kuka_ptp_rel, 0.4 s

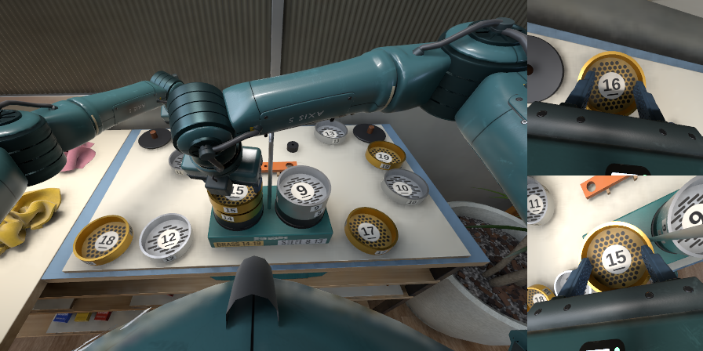R joints 99 6 -94 108 -103 93 113, 394 43 153, 38 -7 -92, -19 -98 -1, 76. L joints 83 20 -95 45 -105 53 32, 724 200 57, 50 -1 -87, 0 -100 1, 60. Torso joints 313. Base. Head -2 47. Camera 109 -3 481, 68 -2 -73, -3 -100 0

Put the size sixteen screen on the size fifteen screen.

R: PTP_REL {A1 -1.05, A2 0.06, A3 -1.18, A4 -0.55, A5 -1.40, A6 -1.00, A7 -0.27}
R: GRIP(80.9)
L: PTP_REL {A1 -1.53, A2 -0.46, A3 0.11, A4 -1.28, A5 0.10, A6 -1.56, A7 -0.52}
L: GRIP(80.6)
